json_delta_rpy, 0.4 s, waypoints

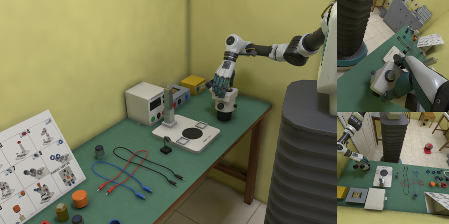R 426 -407 872, 0 0 -100, 13 99 0, 96, tips 16 -11 123, 21 103 124, 4 104 126, -12 102 122, -28 105 102. Base. Camera 123 946 1570, 35 -78 -51, -92 -39 -4

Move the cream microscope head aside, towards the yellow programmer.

{"arm": {"position": {"x": -0.6, "y": 1.3, "z": 5.3}, "rotation": {"roll": 0.5, "pitch": -0.2, "yaw": 0.0}, "grip": 0.00, "thumb": {"thumb_x": 4.5, "thumb_y": 74.8, "thumb_z": -15.9}, "index": {"index_x": -0.8, "index_y": -47.2, "index_z": -2.3}, "middle": {"middle_x": 0.1, "middle_y": -36.0, "middle_z": -4.1}, "ring": {"ring_x": 0.5, "ring_y": -10.5, "ring_z": 0.6}, "little": {"little_x": 0.0, "little_y": -1.9, "little_z": 1.0}}, "base": {"forward": 0.0, "left": 0.2, "turn_left": 0.0}}
